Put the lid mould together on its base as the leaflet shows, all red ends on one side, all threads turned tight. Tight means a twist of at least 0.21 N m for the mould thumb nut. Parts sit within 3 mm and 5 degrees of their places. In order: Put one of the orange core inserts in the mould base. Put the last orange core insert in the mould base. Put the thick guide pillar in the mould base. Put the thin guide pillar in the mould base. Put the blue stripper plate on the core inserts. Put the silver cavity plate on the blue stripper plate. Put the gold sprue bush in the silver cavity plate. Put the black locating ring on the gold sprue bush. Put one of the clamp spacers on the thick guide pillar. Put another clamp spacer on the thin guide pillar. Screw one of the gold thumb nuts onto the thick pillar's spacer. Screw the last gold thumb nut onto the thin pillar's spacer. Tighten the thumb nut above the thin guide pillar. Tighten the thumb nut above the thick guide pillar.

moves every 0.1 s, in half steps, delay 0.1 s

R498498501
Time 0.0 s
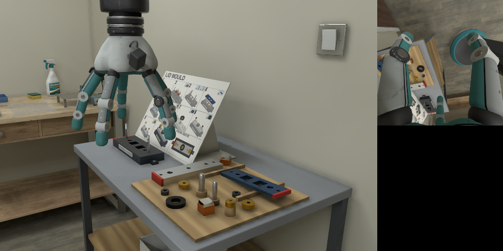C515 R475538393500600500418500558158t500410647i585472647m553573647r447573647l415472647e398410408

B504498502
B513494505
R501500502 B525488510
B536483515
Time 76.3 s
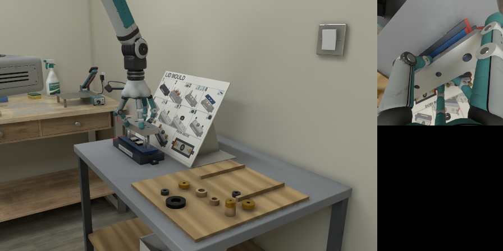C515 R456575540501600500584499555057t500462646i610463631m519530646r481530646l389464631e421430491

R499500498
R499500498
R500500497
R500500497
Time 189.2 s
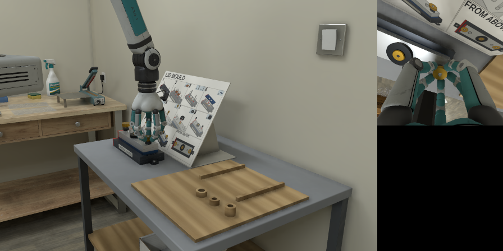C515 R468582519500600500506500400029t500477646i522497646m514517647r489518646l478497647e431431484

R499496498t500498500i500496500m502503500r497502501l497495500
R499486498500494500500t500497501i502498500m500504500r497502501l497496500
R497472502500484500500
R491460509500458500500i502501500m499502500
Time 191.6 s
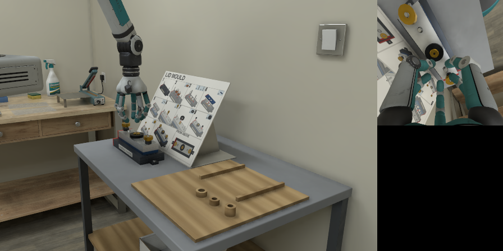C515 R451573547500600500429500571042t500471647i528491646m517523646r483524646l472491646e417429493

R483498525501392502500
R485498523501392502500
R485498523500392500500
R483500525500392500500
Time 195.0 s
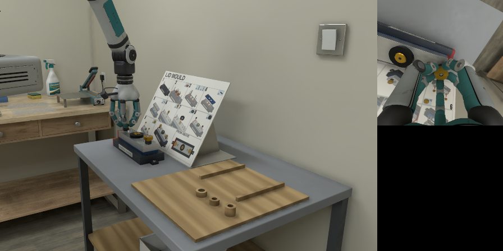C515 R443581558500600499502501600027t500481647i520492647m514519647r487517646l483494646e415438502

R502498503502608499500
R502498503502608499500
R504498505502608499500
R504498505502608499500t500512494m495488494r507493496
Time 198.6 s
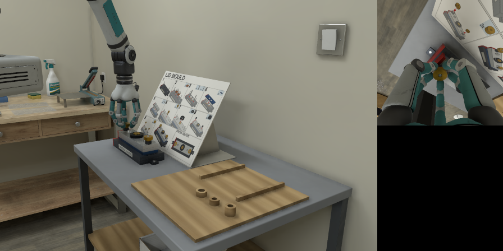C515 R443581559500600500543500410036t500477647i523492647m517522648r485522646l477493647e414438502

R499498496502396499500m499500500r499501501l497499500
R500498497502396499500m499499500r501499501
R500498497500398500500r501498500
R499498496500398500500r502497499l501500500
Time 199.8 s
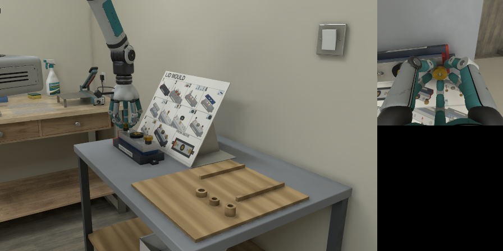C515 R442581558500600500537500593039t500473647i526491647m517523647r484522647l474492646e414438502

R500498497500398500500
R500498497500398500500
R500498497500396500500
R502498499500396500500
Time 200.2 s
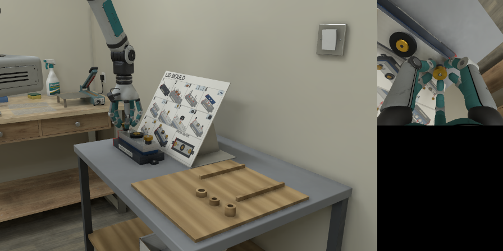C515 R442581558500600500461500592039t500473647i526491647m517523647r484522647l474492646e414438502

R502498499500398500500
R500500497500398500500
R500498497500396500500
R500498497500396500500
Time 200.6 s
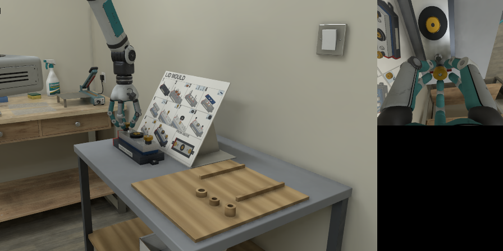C515 R442581558500600500408500539039t500473647i526491647m517523647r484522647l474492646e414438502

R500498497500398500500
R500498497501398502500
R500498497501398502500
R500498497502398499500
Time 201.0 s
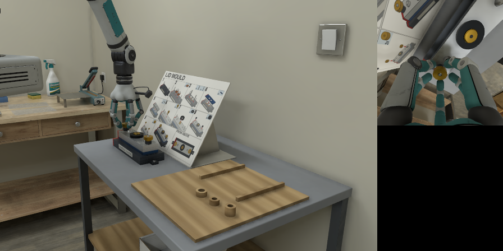C515 R442581558499600500407499463039t500473647i526491647m517523647r484522647l474492646e414438502

R500498497502406499500
R500498497500444500500
R500498497500482500500
hold
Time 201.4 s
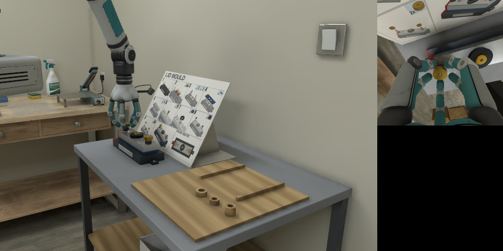C515 R442581558500600500439500421039t500473647i526491647m517523647r484522647l474492646e414438502

hold
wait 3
R503498498
hold
hold
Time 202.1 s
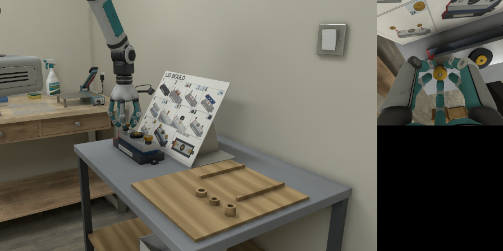C515 R443581558500600500439500421039t500473647i526491647m517523647r484522647l474492646e414438502

Rt500501500i499501500m499499500r500499500
R500498497500502500500t500505500i495502500m497496500r502497500l503501501
R500498497500506500500t500506500i494502500m496495500r503496500l504501501
R500498497501516502500t500506500i494502500m496495500r503496500l505501500
R500498497501530502500t500506499i494502499m496495499r503496499l506502499
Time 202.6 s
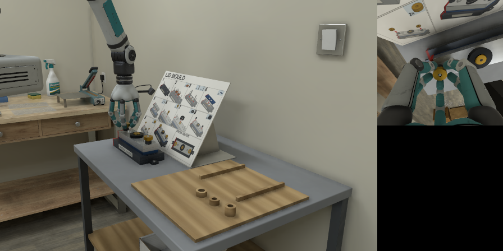C515 R443581558500600500436500423031t500478647i522493647m514519647r486520647l476493647e414438502

R500498497500560500500i494502499m496495499r503495499l506502499
R500498497500588500500t500502499i497501499m498497499r501498499l502501499
R500498497500602500500t500505497i493502496m495494496r504494497l507502496
R500498497500604500500t500508496i488504493m492490493r506491494l511503494
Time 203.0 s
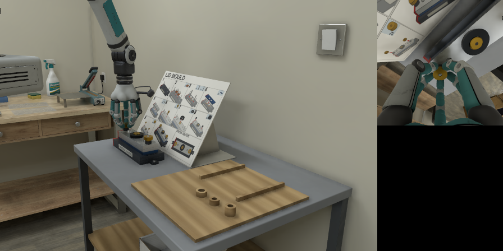C515 R443581558500600500411500455027t500479647i520494648m513517648r487518647l479493648e415438502

R500498497500604500500t500510495i487505492m490489492r507489493l513504493
R500498497500604500500
R502498499500606500500i488504494
R500496500500606500500
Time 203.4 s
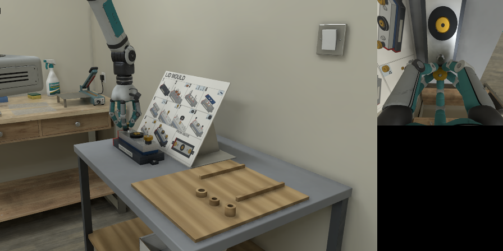C515 R443582558500600500408500540026t500480646i519494646m513517647r488518646l480493646e415438502

R502496499500604500500
R502498499500604500500
R502496499500606500500
R502496499500606500500
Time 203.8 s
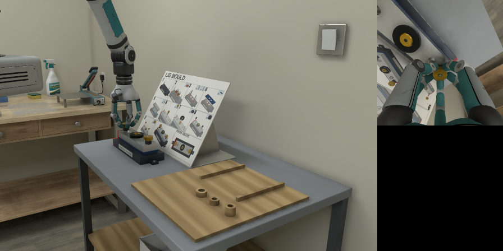C515 R442582558500600500455500589026t500480646i519494647m513517647r488517646l480493646e414438502

R502498499500606500500
R502496499500604500500
R503496498500604500500
R503498498500606500500
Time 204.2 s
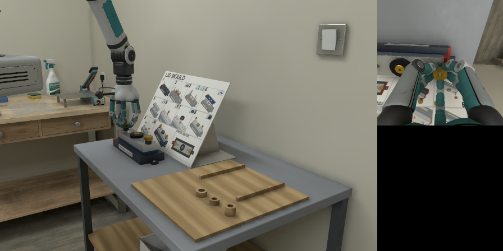C515 R442582558500600500540500591025t500480647i519494647m513516647r488517646l480493646e414438502

R503496498500606500500
R503496498500604500500
R503498498502604499500
R503498498502606499500
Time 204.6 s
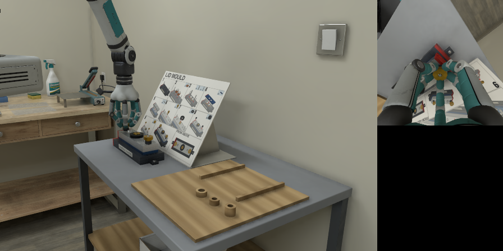C515 R442582558500600500593501536025t500480647i519494647m513516647r488517646l480493646e415438502

R502496496500606500500
R502496496500606500500m489491494r506490495l511505495
R502498496500604500500
R502498496500604500500
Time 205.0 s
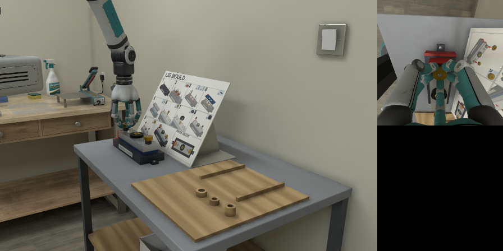C515 R442582559500600500591500459025t500480647i519494647m513517647r488517646l480493646e415438502

R502498496500606500500
R501498494500606500500
R501498494500604500500
R501498494498604501500
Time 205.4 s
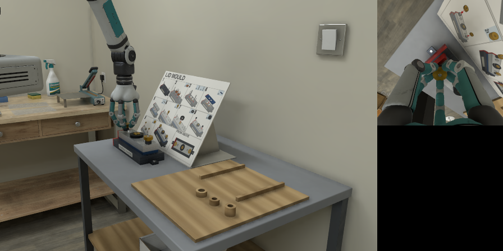C515 R443582559500600500535500406026t500480647i519494647m512517647r487517646l479493647e415438502

R499498496498606501500
R499498496500578500500
R499498496500536500500i488503494m490490493r508491494l512506494
hold
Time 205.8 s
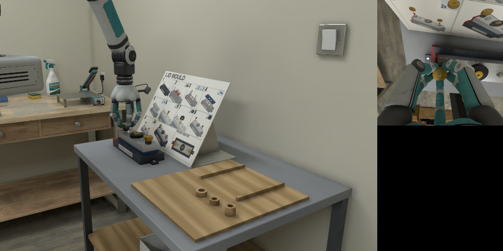C515 R443582558500600500475500403026t500480647i519494647m512517647r487517646l479493647e415438502

hold
R499498496500496500500t500506497i491502496m493493495r505493496l508504496
R499498496500490500500t500502499i497501499m498498499r501498499l502501499
R499498496500482500500t500499500i501500500m500501500r500501500l499500500
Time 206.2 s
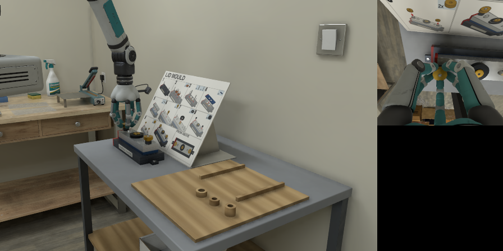C515 R443582558500600500473500404026t500480647i519494647m512517647r487517646l479493647e415438502

R500498497500470500500r500501500
R500498497500440500500t500499500m501501500r500501500l499500500
R500498497500412500500i500499500r500501500
R500498497500400500500t500497500i502498500m502503500r498503500l497500500
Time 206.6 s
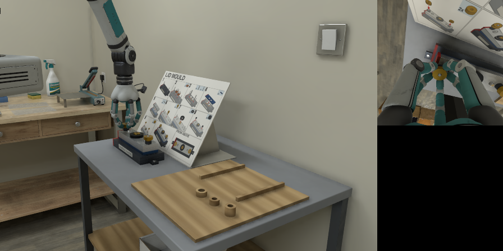C515 R443582558500600500498500400029t500478647i521494647m513518647r486519647l477492647e415438502

R499498498501398502500t500495499i505497499m503504500r497505500l496499500
R499498498501398502500t500495499r498503500l497499500
R500498497503396500500t500497500r499501500
R500498497502396499500i501500500
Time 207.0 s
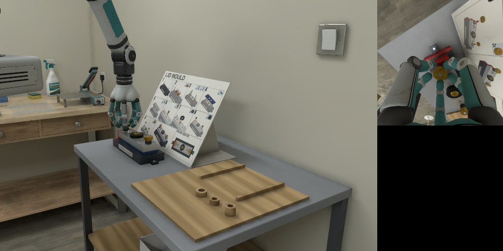C515 R442582558499600500567500426038t500473646i524492647m515521647r484522647l475492647e415438502

R500498497500398500500t500501500
R500498497500398500500m500500499
R500498497500396500500
R500498497500396500500
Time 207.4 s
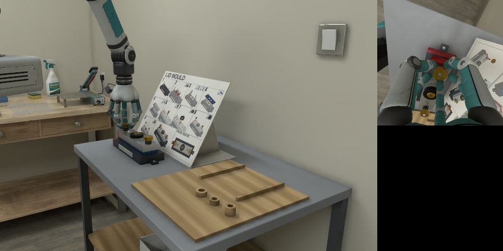C515 R442582558500600500600500494039t500473647i526492646m516522647r484522647l474491647e414438502

R500498497501398502500
R500498497501398502500
R502498499500396500500
R502498499500396500500
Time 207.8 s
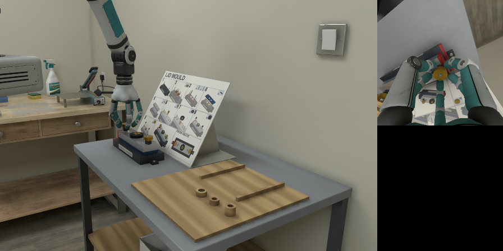C515 R442582558499600500569500572038t500473647i525492646m516522646r484522647l474491647e415438502

R500498497500398500500
R500498497502398499500
R500498497503396500500
R500498497500396500500
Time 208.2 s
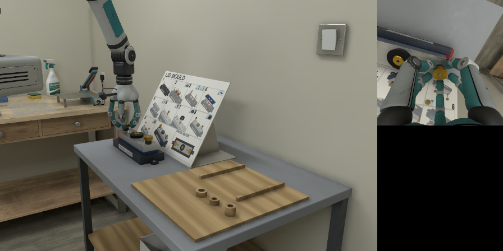C515 R442582558500600500499500600038t500473647i525492646m516522646r484522647l474491647e414438502

R500498497500398500500
R500498497500398500500
R500498497500398500500
R500498497500396500500
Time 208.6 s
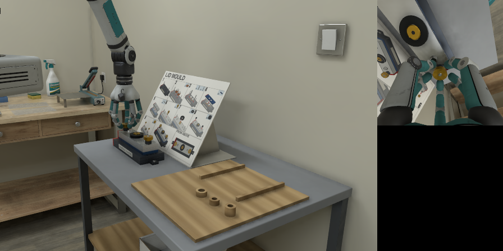C515 R442582558500600500429500571038t500473647i525492646m516522646r484522647l474491647e415438502

R500498497500396500500
R500498497503398500500
R500498497503398500500
R500498497500398500500
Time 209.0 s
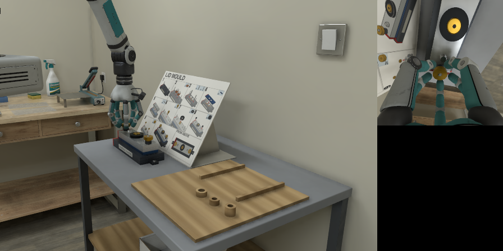C515 R442582558499600500400499501038t500473647i525492646m516522646r484522647l474491647e415438502

R500498497500396500500
R500498497500396500500
R500498497502408499500
R500498497502444499500
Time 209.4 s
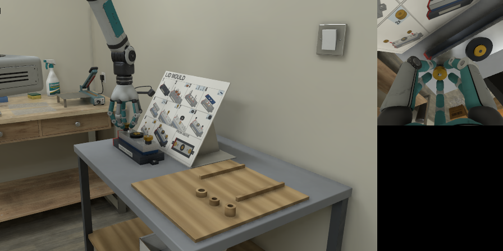C515 R442582558500600500421500438038t500473646i525492646m516522646r484522647l474491647e415438502

hold
hold
Rl501501499
R500498497501504502500t500504500i497501500m498498500r502497500l505502499
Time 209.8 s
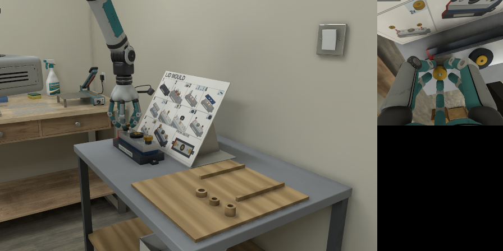C515 R442582558500600500439500421038t500473647i525492646m516522646r484522647l474491647e414438502

R500498497501508502500t500505500i495501500m498497500r503496500l505502500
R502498499500516500500t500505500m498497500r503496500
R502498499500528500500t500505500i495501500m498496500r503496500l505502500
R500498497500558500500t500505500i495502500m497496500r503496500l505502500
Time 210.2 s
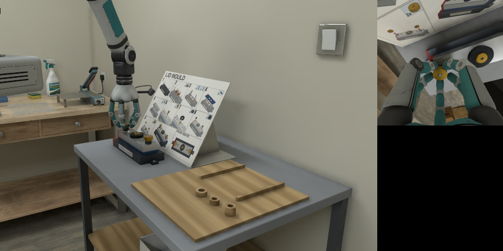C515 R442582558500600500434500425031t500477647i522493647m514520646r486519647l478493647e415438502

R500498497498588501500t500501500i500501500r500500499l501500500
R499498496498602501500t500502499i497502498m498499499r502497498l504500498
R499500496500606500500t500505497i492504495m496495496r505493496l509502495
R500498497500606500500t500509495i487505493m494492494r508489494l514503493
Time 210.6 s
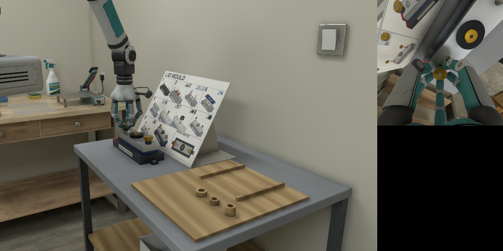C515 R442582558499600500401499483028t500479647i521492647m513517647r487518647l479494647e415438502

R500498497500606500500t500509495i487505493m493491494r508489494l515503493
R500498497500606500500l514503493
R500496497500604500500
R500496497498604501500
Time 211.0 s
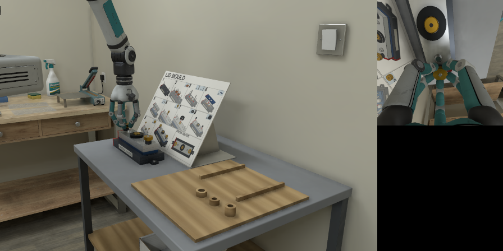C515 R443582558500600501419500558025t500480646i520493646m513517646r488517646l480495647e415438502

R500498497498606501500l514502493
R500498497500606500500
R500496497500604500500
R500496497500604500500
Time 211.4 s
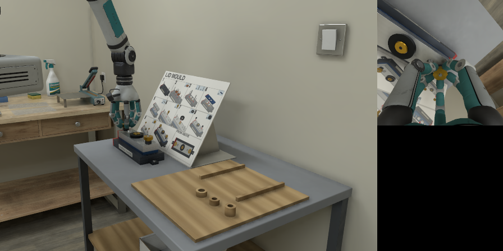C515 R443582558500600500484500599025t500480646i520493646m513517646r488517646l480495647e415438502

R500498497500606500500
R500496497500606500500
R500496497500604500500
R500498497500604500500
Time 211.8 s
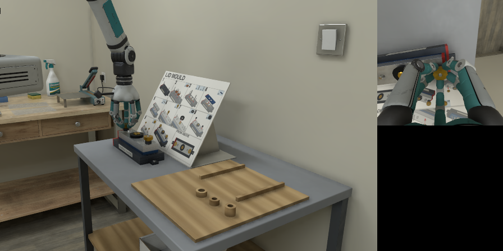C515 R442582558500600500550500587025t500480646i520493646m513517646r488517646l480495647e415438502

R500498497501606502500
R500496497501606502500
R500496497500606500500
R502498499500604500500
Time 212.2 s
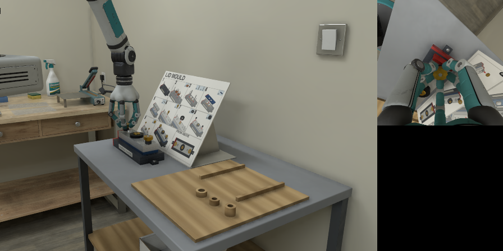C515 R442582558500600500599500516025t500480646i521493647m513516646r488517646l480495647e415438502

R502498499500604500500i487504494m492493495r507491495l514501493
R500496497500606500500
R500498497500606500500
R500498497500604500500
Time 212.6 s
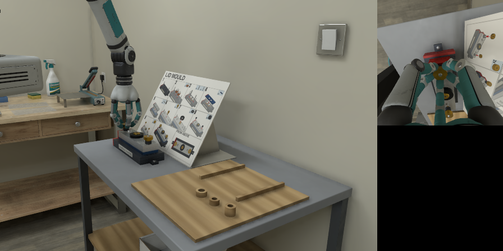C515 R442582558500600500581500441025t500480646i520492647m513517646r488517646l480494647e414438502

R500496497500604500500
R500498497500606500500
R500498497500606500500
R500498497500604500500
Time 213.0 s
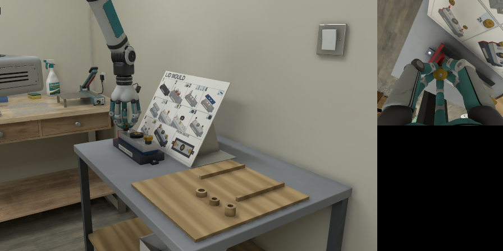C515 R442582558500600500515500401025t500480646i520492647m513517646r488517646l480494647e415439502

R500498497500578500500
R502498496500536500500
hold
hold
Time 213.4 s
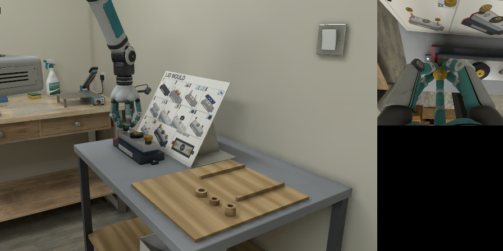C515 R442582558500600500471500404025t500480646i520492647m513517646r488517646l480494647e415439502

R500496497500496500500t500506497i491503495m495495496r505493496l510500495
R500496497500492500500t500502499i497501499m499498499r502498499l503500499
R500498497500484500500t500499500i501500500m500501500r500501500l499500500
R500498497502472499500m501501500r500501500
